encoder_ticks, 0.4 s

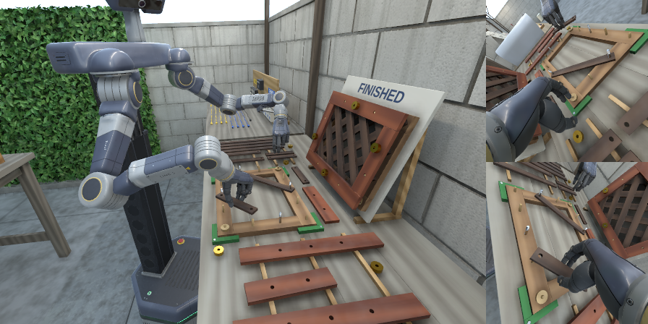R joints 74 43 -74 98 72 -84 -51, 431 -238 100, -1 -1 -100, 45 89 -1, 26, tips 15 25 125, 23 65 125, 6 65 125, -10 43 56, -22 42 51. L joints 45 58 -66 67 87 -84 -73, 526 198 104, 1 -1 -100, -6 100 -1, 40, tips 15 -19 125, 23 -74 125, 6 -74 126, -10 -40 66, -21 -39 59. Torso joints 633. Base. Camera 602 -845 536, -21 88 -43, 98 21 -4
2890,2535,1202,3164,2866,1093,1472,26,15,25,125,23,65,125,6,65,125,-10,43,56,-22,42,51,2556,2705,1294,2815,3035,1088,1219,40,15,-19,125,23,-74,125,6,-74,126,-10,-40,66,-21,-39,59,633,0,0,2048

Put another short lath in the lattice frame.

2888,2513,1180,3144,2849,1114,1444,11,16,37,122,23,60,124,6,60,123,-10,43,56,-22,42,51,2624,2721,1321,2738,3024,1110,1223,40,15,-19,125,23,-74,125,6,-74,126,-10,-40,66,-21,-39,60,632,0,0,2048
